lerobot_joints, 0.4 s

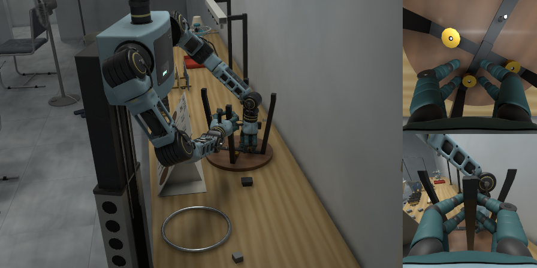R joints 24 1 -90 70 27 20 89, 271 280 251, 16 99 0, 99 -16 0, 12, tips 18 -14 129, 19 15 130, -19 15 129, -19 -14 129. L joints 14 58 -54 76 -115 55 122, 329 414 44, -10 -3 -100, -31 95 0, 32, tips 19 25 131, 19 -24 131, -19 -25 131, -19 25 131. Torso joints 918. Base. Camera 531 -1342 1025, -20 87 -46, 98 20 -5
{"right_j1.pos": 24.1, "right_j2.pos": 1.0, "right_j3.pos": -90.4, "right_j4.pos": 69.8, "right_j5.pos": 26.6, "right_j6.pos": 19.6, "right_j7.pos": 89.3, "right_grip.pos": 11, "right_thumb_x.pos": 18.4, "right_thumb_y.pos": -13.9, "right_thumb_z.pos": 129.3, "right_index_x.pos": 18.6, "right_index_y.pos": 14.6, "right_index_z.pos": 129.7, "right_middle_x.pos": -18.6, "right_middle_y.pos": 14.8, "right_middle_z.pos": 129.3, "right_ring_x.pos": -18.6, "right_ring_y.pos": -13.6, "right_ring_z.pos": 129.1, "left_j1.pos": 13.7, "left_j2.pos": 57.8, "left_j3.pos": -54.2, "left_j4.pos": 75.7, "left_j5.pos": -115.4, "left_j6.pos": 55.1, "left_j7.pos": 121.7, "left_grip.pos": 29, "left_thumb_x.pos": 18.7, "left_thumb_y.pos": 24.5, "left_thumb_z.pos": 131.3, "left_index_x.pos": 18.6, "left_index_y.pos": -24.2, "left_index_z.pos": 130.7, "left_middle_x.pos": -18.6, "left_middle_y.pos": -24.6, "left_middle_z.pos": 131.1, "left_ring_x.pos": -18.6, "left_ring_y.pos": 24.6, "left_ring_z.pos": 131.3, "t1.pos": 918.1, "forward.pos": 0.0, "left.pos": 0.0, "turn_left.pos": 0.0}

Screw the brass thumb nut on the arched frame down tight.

{"right_j1.pos": 23.6, "right_j2.pos": 1.0, "right_j3.pos": -89.9, "right_j4.pos": 69.9, "right_j5.pos": 26.5, "right_j6.pos": 19.3, "right_j7.pos": 88.6, "right_grip.pos": 0, "right_thumb_x.pos": 18.5, "right_thumb_y.pos": 18.6, "right_thumb_z.pos": 109.8, "right_index_x.pos": 18.6, "right_index_y.pos": -33.9, "right_index_z.pos": 74.0, "right_middle_x.pos": -18.6, "right_middle_y.pos": -33.7, "right_middle_z.pos": 74.6, "right_ring_x.pos": -18.6, "right_ring_y.pos": 33.9, "right_ring_z.pos": 82.0, "left_j1.pos": 14.3, "left_j2.pos": 57.8, "left_j3.pos": -55.4, "left_j4.pos": 75.4, "left_j5.pos": -115.8, "left_j6.pos": 54.4, "left_j7.pos": 113.3, "left_grip.pos": 11, "left_thumb_x.pos": 18.7, "left_thumb_y.pos": 12.5, "left_thumb_z.pos": 127.3, "left_index_x.pos": 18.6, "left_index_y.pos": -8.2, "left_index_z.pos": 125.7, "left_middle_x.pos": -18.6, "left_middle_y.pos": -7.6, "left_middle_z.pos": 125.1, "left_ring_x.pos": -18.6, "left_ring_y.pos": 6.6, "left_ring_z.pos": 125.3, "t1.pos": 918.1, "forward.pos": -0.1, "left.pos": 0.0, "turn_left.pos": 0.0}
